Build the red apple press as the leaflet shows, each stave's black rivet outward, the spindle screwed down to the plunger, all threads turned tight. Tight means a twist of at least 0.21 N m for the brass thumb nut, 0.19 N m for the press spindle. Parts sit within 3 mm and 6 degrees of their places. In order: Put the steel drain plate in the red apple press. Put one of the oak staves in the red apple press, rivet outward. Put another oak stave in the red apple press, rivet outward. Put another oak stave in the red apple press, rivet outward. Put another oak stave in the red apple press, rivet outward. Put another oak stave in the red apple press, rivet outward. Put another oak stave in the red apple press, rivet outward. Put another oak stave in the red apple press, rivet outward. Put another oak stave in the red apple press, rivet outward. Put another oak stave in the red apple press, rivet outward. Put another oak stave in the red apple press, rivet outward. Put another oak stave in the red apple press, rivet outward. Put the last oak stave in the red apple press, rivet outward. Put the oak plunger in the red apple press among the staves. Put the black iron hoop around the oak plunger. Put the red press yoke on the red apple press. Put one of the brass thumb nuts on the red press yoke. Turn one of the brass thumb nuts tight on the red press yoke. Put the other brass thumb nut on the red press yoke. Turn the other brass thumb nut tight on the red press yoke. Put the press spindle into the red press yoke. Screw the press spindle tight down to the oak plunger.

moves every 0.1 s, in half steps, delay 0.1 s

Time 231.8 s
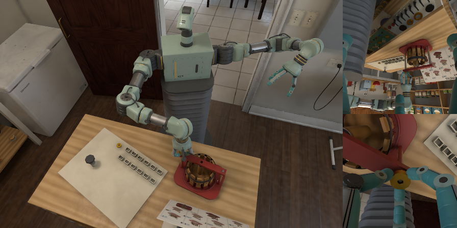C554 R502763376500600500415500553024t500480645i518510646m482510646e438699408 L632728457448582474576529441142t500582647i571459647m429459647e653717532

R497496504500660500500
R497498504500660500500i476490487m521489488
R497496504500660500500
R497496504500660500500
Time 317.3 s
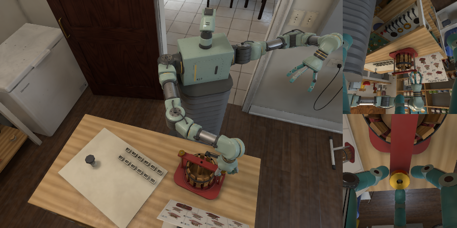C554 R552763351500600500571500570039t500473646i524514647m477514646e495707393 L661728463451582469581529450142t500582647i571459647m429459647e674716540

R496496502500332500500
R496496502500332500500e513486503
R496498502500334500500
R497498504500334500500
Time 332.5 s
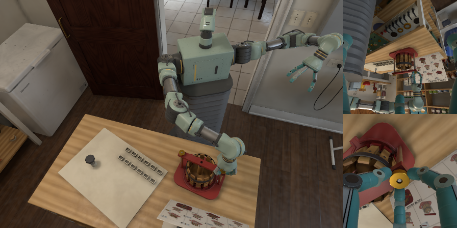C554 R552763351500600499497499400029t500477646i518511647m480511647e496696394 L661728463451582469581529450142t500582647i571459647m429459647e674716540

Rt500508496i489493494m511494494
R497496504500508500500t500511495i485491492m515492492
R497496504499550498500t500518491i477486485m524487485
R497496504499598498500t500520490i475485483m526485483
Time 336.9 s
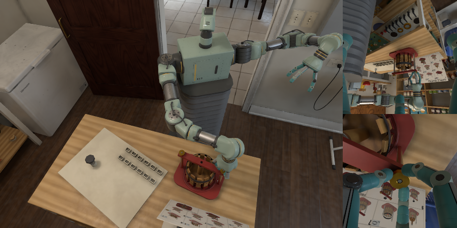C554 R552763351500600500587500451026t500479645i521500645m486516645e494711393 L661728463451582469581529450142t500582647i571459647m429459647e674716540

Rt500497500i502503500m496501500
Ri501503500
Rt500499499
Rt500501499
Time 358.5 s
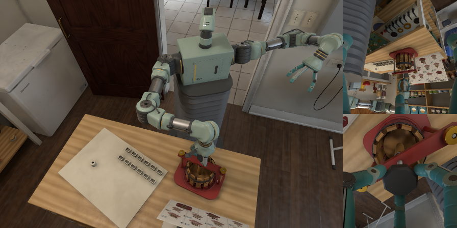C554 R526749364500600500507500600049t500468646i529516646m471516646e463696396 L661728463451582469581529450142t500582647i571459647m429459647e674715540

R500498504500662500500
R500498504500662500500
R499498503500662500500i481493493m518488493
R499498503500662500500
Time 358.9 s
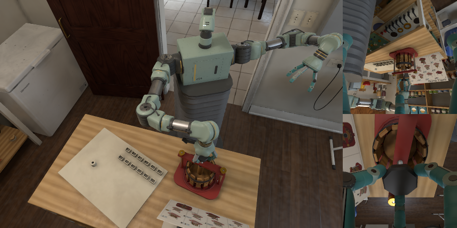C554 R526750364500600500580500560049t500468646i529516646m471516646e463701395 L661728463451582469581529450142t500582647i571459647m429459647e673715540

R501498502500662500500e515538495
R501498502500662500500t500509497i488496496m512492496
R501498502500662500500t500502499i497499499m503498499
R501498502500648500500t500499500i501500500m499501500
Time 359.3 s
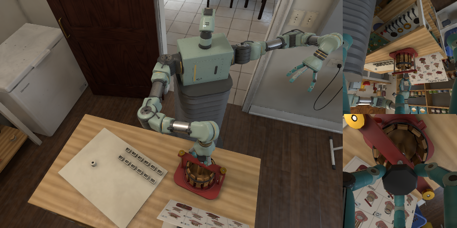C554 R526750364500600500597500478050t500467646i529516646m471516646e464706395 L661728463451582469581529450142t500582647i571459647m429459647e674716540

R499498503500606500500t500498500i502501500m498502500
Rt500498500i503502500m497502500
Rt500497500i504503500m497502500
Ri502502500
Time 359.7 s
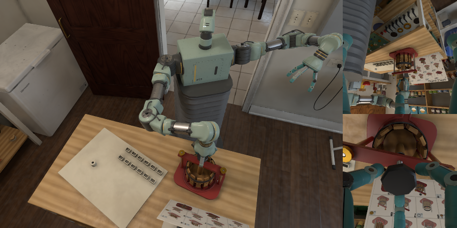C554 R527750364500600500571500430056t500464647i532517646m468518647e466710394 L661728463451582469581529450142t500582647i571459647m429459647e674716539

Ri501501500
Rt500499500i500501500
R496498502500486500500t500499500
R496498502500442500500
R498496501500394500500
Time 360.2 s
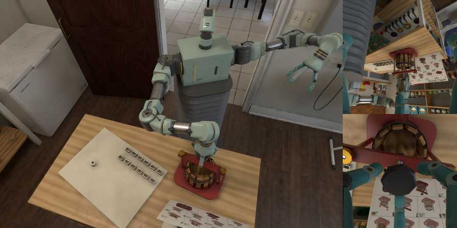C554 R527750364500600500571500429060t500462647i533519646m466519647e466710394 L661728463451582469581529450142t500582647i571459647m429459647e674716540

R496496502499360498500m500501500
R496498502501344497500i501501500
R496498502502338499500
R496498502500336500500
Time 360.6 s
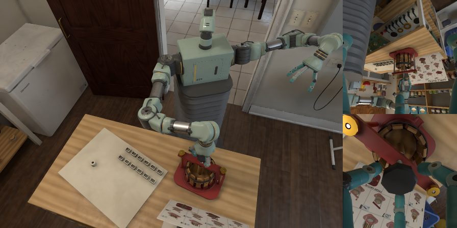C554 R527750364500600500599500484061t500461647i533519646m467519647e464706395 L661728463451582469581529450142t500582647i571459647m429459647e674716539

R498496501500336500500
R498496501499336498500
R497498504500336500500
R497498504500336500500e504476503
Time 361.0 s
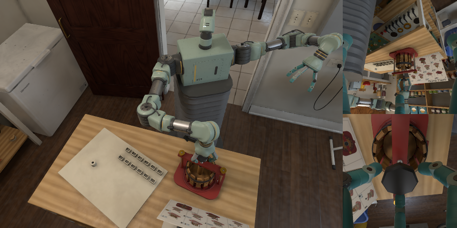C554 R527750364500600500576500565062t500461647i534520646m467520647e464700395 L661728463451582469581529450142t500582647i571459647m429459647e674716539

R496498502500336500500
R496498502502334499500
R496498502502334499500
R497496504499334498500
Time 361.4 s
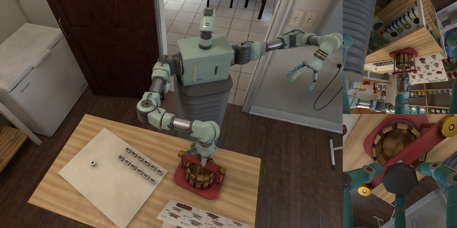C554 R527750364500600500498500600062t500461647i534520646m467520647e464696396 L661728463451582469581529450142t500582647i571459647m429459647e674716540

R497496504499336498500
R497496504499336498500
R496498502500336500500
R498498501500334500500
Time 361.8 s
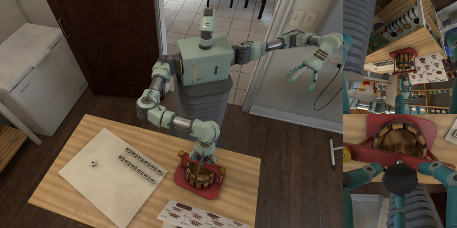C554 R527750364500600500422500562062t500461647i534520646m467520647e464692397 L661728463451582469581529450142t500582647i571459647m429459647e674716540

R498498501500334500500
R498498501500334500500
R496496502500336500500
R497498504502336499500
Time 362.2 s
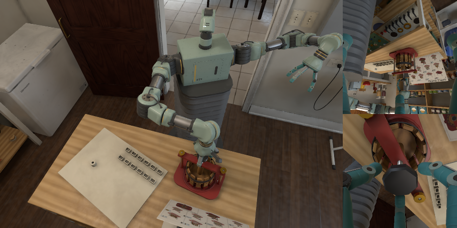C554 R527750364499600500402499479062t500461647i534520646m467520647e465688397 L661728463451582469581529450142t500582647i571459647m429459647e674716540

R496496502502336499500e505492502
R496498502502336499500t500505500i495497500m504497500
R496498502500336500500i491495500
R496498502499350498500t500505500m504497500
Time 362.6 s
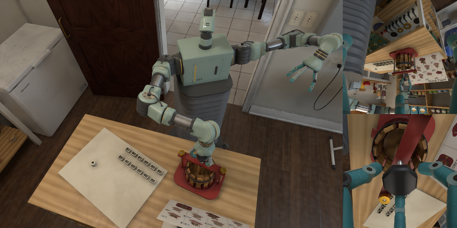C554 R527750364500600500453500412060t500462647i533519646m467519647e465686398 L661728463451582469581529450142t500582647i571459647m429459647e674716540

R497496504499392498500t500505500i496498500m504498500
Rt500504499i497498499m505498499
Rt500510497i491493496m512494496
R496498502500492500500t500515495i484489493m518489493
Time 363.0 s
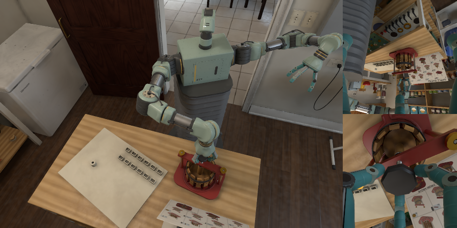C554 R527750364500600500517500401052t500466647i528517647m469517647e465685398 L661728463451582469581529450142t500582647i571459647m429459647e674716539

Rt500515495i483489493m519489493
Rm518489493
Rm517489493
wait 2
R496496502
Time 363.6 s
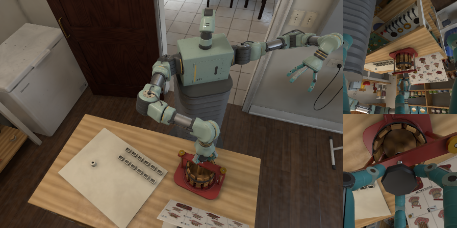C554 R527750364500600500520500402050t500467647i527516646m471517646e465685398 L661728463451582469581529450142t500582647i571459647m429459647e674716539

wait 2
R495496503500548500500
R495496503500598500500
R496496502500638500500
R496498502500656500500
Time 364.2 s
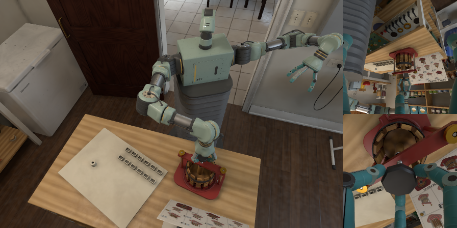C554 R527750364500600500493500400050t500467647i528516646m471517646e465685398 L661728463451582469581529450142t500582647i571459647m429459647e674716539

R496498502500662500500m516488493
R497496504498664501500
R497498504500666500500
R497498504500666500500
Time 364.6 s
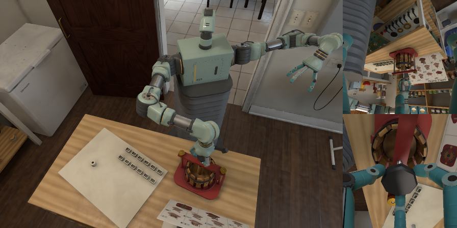C554 R527750364500600500420500440050t500467647i528516646m471517646e464687398 L661728463451582469581529450142t500582647i571459647m429459647e674716540

R497496504500666500500e501526493
R497496504500664500500m515487493
R497498504500664500500
R497498504500664500500
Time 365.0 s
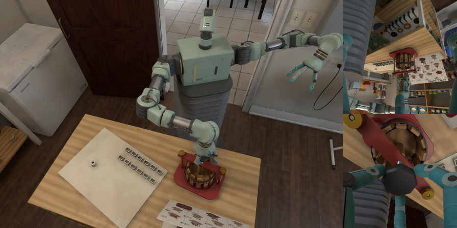C554 R526750364500600500403500523050t500467646i528516646m471517646e464690397 L661728463451582469581529450142t500582647i571459647m429459647e674716540

R498498505500664500500
R499496503501666502500
R499498503501666502500
R499498503500666500500
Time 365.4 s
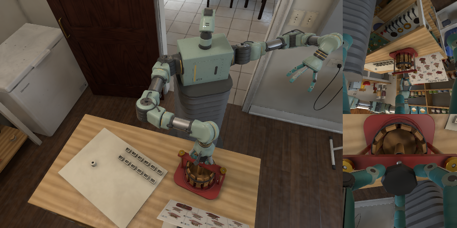C554 R526750364500600500456500590050t500467646i528516646m471517646e463694396 L661728463451582469581529450142t500582647i571459647m429459647e674716540

R499498503500664500500
R499496503500664500500
R499496503500664500500e508532494
R498498501500666500500
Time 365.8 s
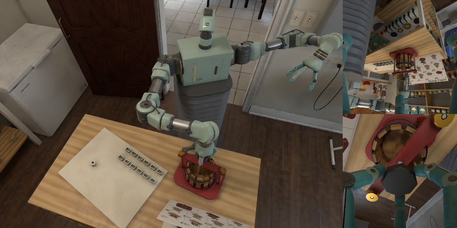C554 R526751364500600500541500591050t500467647i528516646m471517646e463698396 L661728463451582469581529450142t500582647i571459647m429459647e674716540

R498498501500666500500
R498496501500666500500
R498496501500664500500i483491493m515486494
R498498501500664500500t500511497i487493495m511490496
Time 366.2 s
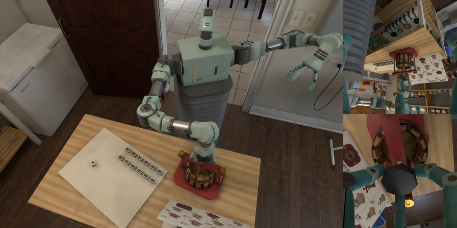C554 R526751364500600500596500527050t500467647i528516646m471517646e464703395 L661728463451582469581529450142t500582647i571459647m429459647e674717539

R498498501498664501500t500504499i495498499m504496499
R496498502498658501500t500499500i501500500m500501500e513538495 Le502498495
R496498502500618500500t500498500i502501500m498501500
R496498502t500497500i503502500m497501500
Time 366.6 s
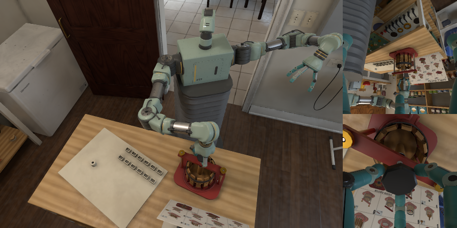C554 R527751364500600500583500445052t500465647i529516647m471518647e465708394 L661728463451582469581529450142t500582647i571459647m429459647e674717539

Rt500496500i503502500m496501500
hold
Ri502502500m499501500
Rm499500500
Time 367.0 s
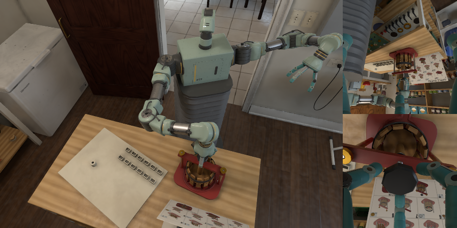C554 R526751364500600500570500429060t500461647i532518647m467519647e465710394 L661728463451582469581529450142t500582647i571459647m429459647e674717539

R497498504500492500500
R496498502500452500500i501501500
R496496502500404500500
R496496502499364498500
R496496502499346498500
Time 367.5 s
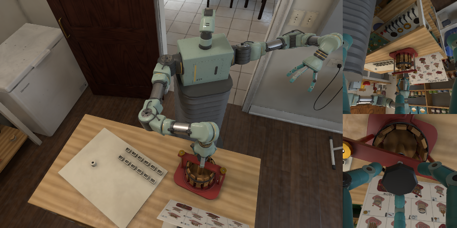C554 R526751364500600500583500444061t500461647i533519647m466519647e465709394 L661728463451582469581529450142t500582647i571459647m429459647e674717539

R497498504499338498500
R497498504500336500500
R498498501500336500500
R498498501500336500500m500501500
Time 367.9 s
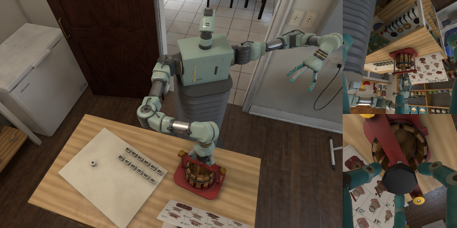C554 R526751364500600500597500524062t500461647i534520647m466519647e464703395 L661728463451582469581529450142t500582647i571459647m429459647e674717539

R498498501500336500500
R496496502500336500500
R496496502500336500500e504478503
R496496502502334499500
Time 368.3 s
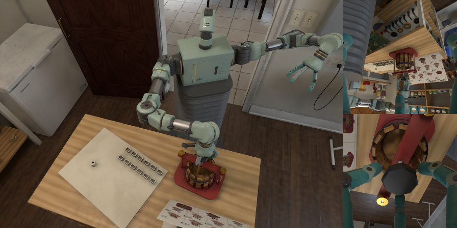C554 R527751364500600500544500590062t500461647i534520647m467520647e464698396 L661728463451582469581529450142t500582647i571459647m429459647e674717539

R497498504501334497500
R497498504501334497500
R497498504499336498500
R496496502499336498500
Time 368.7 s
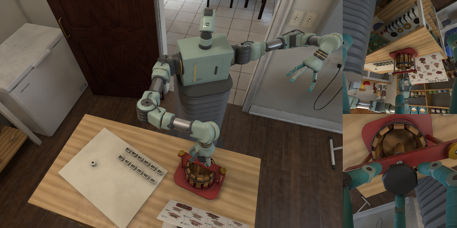C554 R527751364500600501459499591062t500461647i534520647m467520647e464695396 L661728463451582469581529450142t500582647i571459647m429459647e674716539

R496496502500336500500
R496498502500334500500
R496498502500334500500
R496498502499334498500
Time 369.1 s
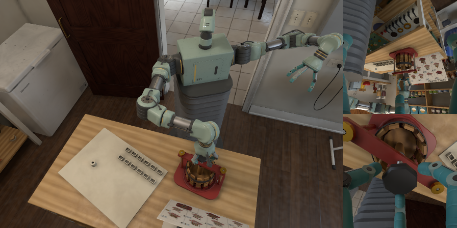C554 R526751364500600500404499527062t500461647i534520647m467520647e464690397 L661728463451582469581529450142t500582647i571459647m429459647e674716539

R497496504500336500500
R497496504500336500500
R497498504500336500500
R498498501502334499500t500505500i496498500m503498500
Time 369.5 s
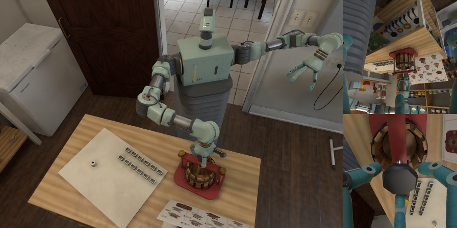C554 R526751364499600500418499443062t500461647i534520647m467520647e464687398 L661728463451582469581529450142t500582647i571459647m429459647e674716539

R498498501502334499500i496497500m504497500
R498498501502342499500t500506500i496497500
R496498502499384498500t500506500i496497500m504497500
R496498502499432498500t500501500i496498500m501500500
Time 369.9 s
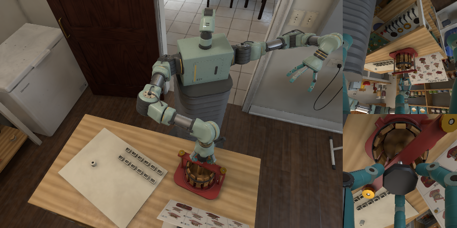C554 R527751364500600500492500400054t500465647i530517647m469518647e465685398 L661728463451582469581529450142t500582647i571459647m429459647e674716539

Ri495498500m501500500
R496498502500490500500t500506498i494497498m508497498
Rt500513496i487492495m514492495
Rt500518494i482489492m520489492
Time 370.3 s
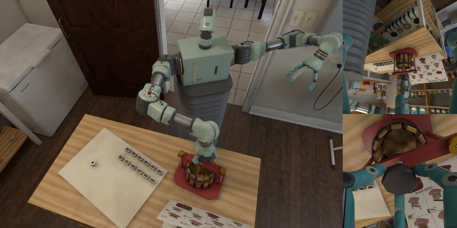C554 R527751364500600500521500402052t500466647i529517647m469517647e465684399 L661728463451582469581529450142t500582647i571459647m429459647e674716539

hold
R496496502500508500500
R496496502500548500500t500516495m518489493
R496498502500596500500e502516495
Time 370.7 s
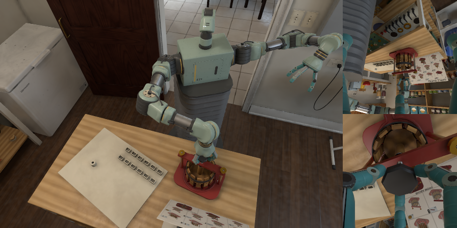C554 R527751364500600500519500402050t500468647i528516646m471517646e465684399 L661728463451582469581529450142t500582647i571459647m429459647e674716539

R496498502500636500500
R496498502500654500500
R496498502498662501500
R496498502498664501500
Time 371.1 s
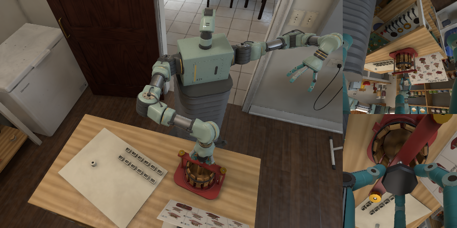C554 R527751364500600500454500411049t500468647i528516646m471517646e464686398 L661728463451582469581529450142t500582647i571459647m429459647e674716539

R496498502498666501500
R497498504500666500500m517488493
R497498504500666500500
R497498504500664500500
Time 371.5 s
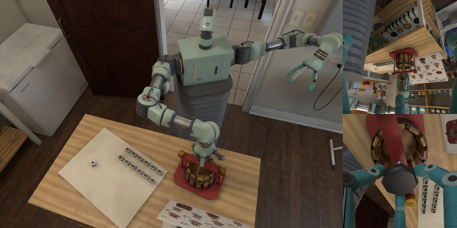C554 R527751364500600500402500479049t500468647i528516646m471517646e464689397 L661728463451582469581529450142t500582647i571459647m429459647e674716539

R497498504500664500500
R497498504500664500500e505526493
R497498504500666500500m516487493
R497498504500666500500
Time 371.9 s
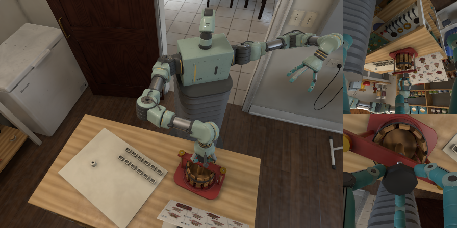C554 R526751364500600500421500561049t500468647i528516646m471517646e464692397 L661728463451582469581529450142t500582647i571459647m429459647e674716540

R497498504500666500500
R497498504500666500500
R499498503500664500500
R499498503500664500500e504536494
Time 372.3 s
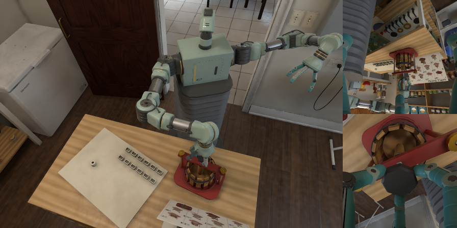C554 R526751364500600500497500600050t500468647i528516646m471517646e463696396 L661728463451582469581529450142t500582647i571459647m429459647e674717539

R499498503500664500500
R499498503500666500500
R499498503500666500500
R498498501500666500500
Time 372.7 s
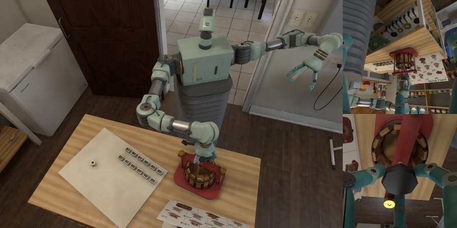C554 R526752364500600500575500566050t500467647i528516646m471516646e463701395 L661728463451582469581529450142t500582647i571459647m429459647e674716540

R498498501500666500500
R498498501500666500500t500512496i487492495m512490495
R498498501500664500500t500504499i495497499m504496499
R498498501500656500500t500499500i501500500m499500500
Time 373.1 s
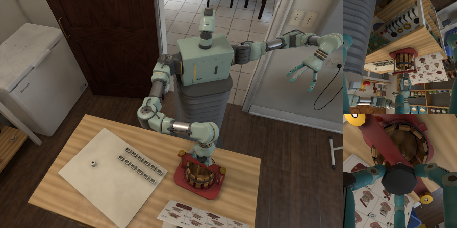C554 R526752364500600500599500484050t500467647i528516646m470516646e464706395 L661728463451582469581529450142t500582647i571459647m429459647e674716540

R496498502500616500500t500498500i502501500m498501500
R496498502500570500500t500497500i503502500m497502500
Rt500497500i503503500m496502500
Rt500496500i503503500m497502500
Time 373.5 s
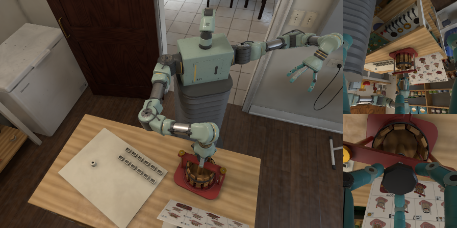C554 R527752364500600500572500431056t500464647i531517647m468518646e465710394 L661728463451582469581529450142t500582647i571459647m429459647e674716540

Rm499501500
hold
R497498504499492498500
R496498502499450498500
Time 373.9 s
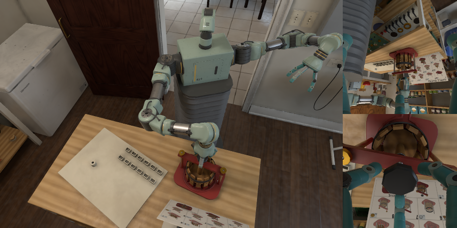C554 R527752364500600500571500429062t500461647i533519647m466519646e465710394 L661728463451582469581529450142t500582647i571459647m429459647e674716540

R496498502499402498500
R496496502500364500500
R496496502500344500500e501470502
R496496502500338500500
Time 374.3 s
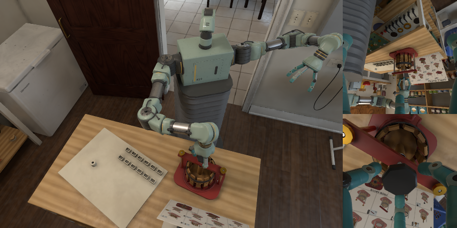C554 R526752364500600500596500471062t500461647i534520647m466519646e464708395 L661728463451582469581529450142t500582647i571459647m429459647e674716540

R497498504500336500500
R497498504500336500500
R496496502500334500500
R496498502500334500500
